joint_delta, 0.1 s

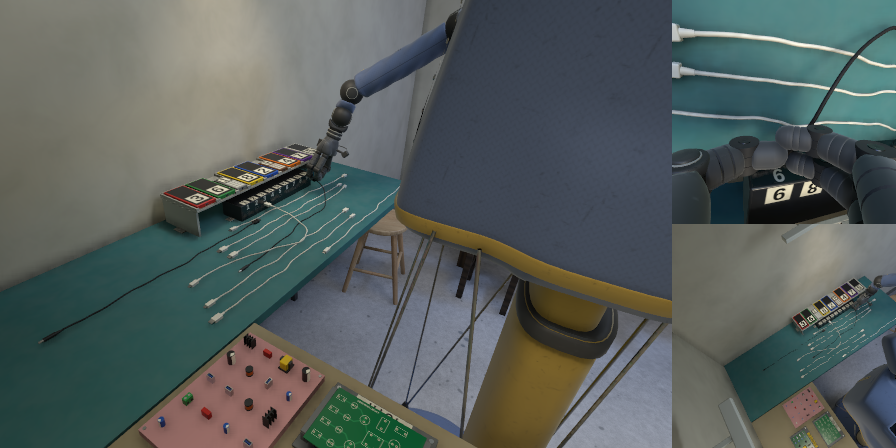R joints 86 69 -120 97 -37 5 26, 713 -495 49, 22 32 -92, -6 95 31, 0, tips 0 -9 153, 15 2 157, -15 13 167. Torso joints 847. Base. Camera -7 686 629, 40 -77 -49, -87 -49 5

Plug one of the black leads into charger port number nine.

R504521512555467426607500t500500503i500500501m500486490 B500500500
